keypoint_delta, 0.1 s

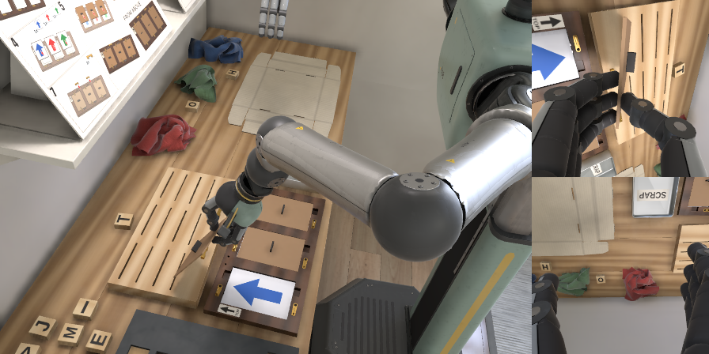R 67 555 1195, 0 100 0, -15 0 -99, 126, tips 0 -75 145, 23 74 147, 0 74 147, -23 74 147. L -39 763 656, -37 91 16, -84 -40 36, 0, tips 0 8 143, 23 -8 146, 0 -8 146, -23 -8 146. Base. Camera 963, 5 68 73, 100 -8 0

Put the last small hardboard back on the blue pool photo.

R500500500500500499500500499 L557508479507501507506501504t500490495i500509496m500507497r500508497 B500500500
